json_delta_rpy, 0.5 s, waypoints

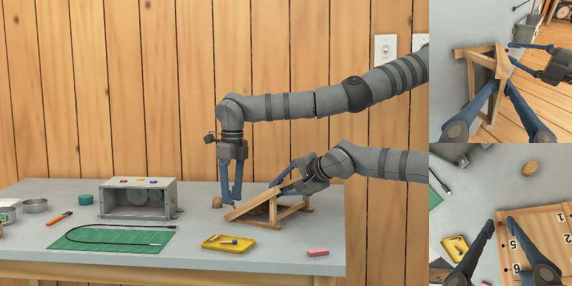R 692 -412 70, 2 -3 -100, -85 -52 -1, 30. L 592 -331 100, 32 -83 -45, 24 -39 89, 2. Camera 1393 1116 535, -39 -90 -18, -92 40 -3

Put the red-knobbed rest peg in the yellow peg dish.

{"right": {"position": {"x": 0.0, "y": 1.6, "z": -14.0}, "rotation": {"roll": 0.0, "pitch": -0.1, "yaw": 0.1}}, "left": {"position": {"x": -0.9, "y": 1.1, "z": -9.8}, "rotation": {"roll": 0.9, "pitch": 0.3, "yaw": -0.1}, "grip": 0.00}}
